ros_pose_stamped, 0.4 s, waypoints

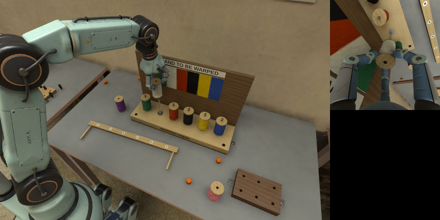R 476 -167 236, 19 0 -98, -49 86 -9, 40, tips 0 -25 146, 25 15 146, -25 15 146. Base. Camera -62 -487 753, 59 31 -75, 43 -90 -4
pose: {position: {x: 0.4757, y: -0.1666, z: 0.2362}, orientation: {x: -0.259, y: 0.961, z: -0.024, w: 0.092}}
gripper: {position: 0.0397}
thumb: {thumb_x: 0.0000, thumb_y: -0.0253, thumb_z: 0.1464}
index: {index_x: 0.0250, index_y: 0.0147, index_z: 0.1459}
middle: {middle_x: -0.0252, middle_y: 0.0149, middle_z: 0.1462}
base: {forward: 0.0000, left: 0.0000, turn_left: 0.000}

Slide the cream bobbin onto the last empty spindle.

pose: {position: {x: 0.4686, y: -0.1745, z: 0.2272}, orientation: {x: -0.258, y: 0.962, z: -0.023, w: 0.089}}
gripper: {position: 0.0247}
thumb: {thumb_x: 0.0000, thumb_y: -0.0143, thumb_z: 0.1422}
index: {index_x: 0.0121, index_y: 0.0077, index_z: 0.1400}
middle: {middle_x: -0.0121, middle_y: 0.0063, middle_z: 0.1412}
base: {forward: -0.0001, left: -0.0002, turn_left: 0.000}
